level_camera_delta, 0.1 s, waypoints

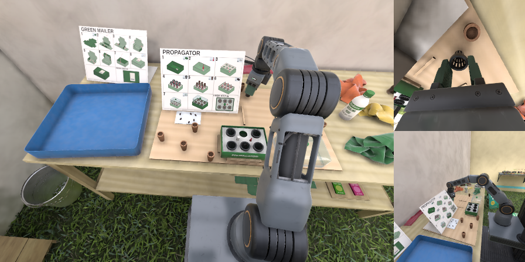R 244 491 588, -7 100 4, 55 0 83, 35. Base. Camera 553, 0 81 59, 100 0 0

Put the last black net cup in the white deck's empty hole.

R515453453500500500498
